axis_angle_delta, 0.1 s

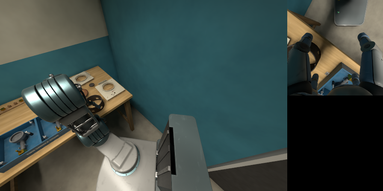R 388 -210 126, 0 0 -100, 71 71 0, 160, tips 0 -93 158, 94 0 157, 0 93 157, -94 0 157. Base. Head -83 49. Camera -51 86 714, 9 -65 -75, -99 -13 0

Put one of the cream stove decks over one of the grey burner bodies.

position: 0.1 0.0 0.0; rotation: -0.19 0.89 -0.41 0.2; thumb: 0.0 0.0 0.0; index: 0.0 0.0 0.0; middle: 0.0 0.0 0.0; ring: 0.0 0.0 0.0
base: -2.0 0.0 -1.9
